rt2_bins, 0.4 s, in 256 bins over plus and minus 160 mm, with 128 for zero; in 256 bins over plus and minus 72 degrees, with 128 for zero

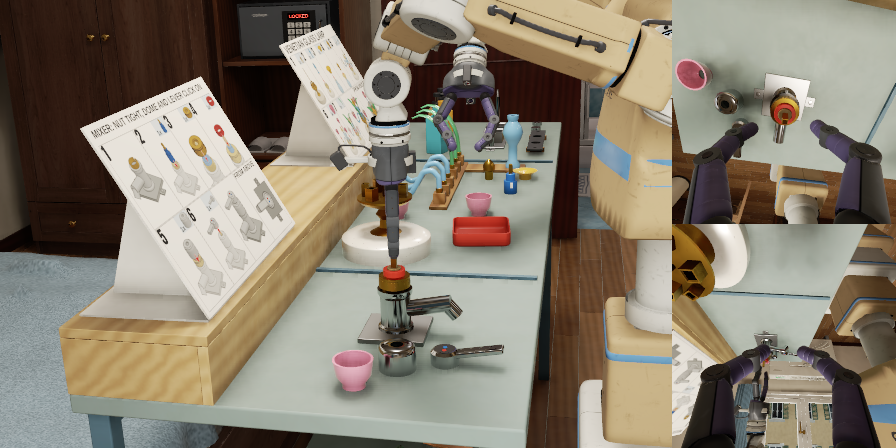R 334 -202 220, -1 57 -82, -100 0 0, 30, tips 0 -24 146, 0 23 147. L 406 127 149, 0 0 -100, 20 -98 0, 61, tips 0 39 146, 0 -38 146. Base. Camera 153 1409 589, 24 -92 -30, -97 -24 -5

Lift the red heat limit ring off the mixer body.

0 128 128 128 128 128 128 192 128 128 128 128 128 128 128 128 105 128 128 128 165 128 123 128 128 133 128 128 128 128
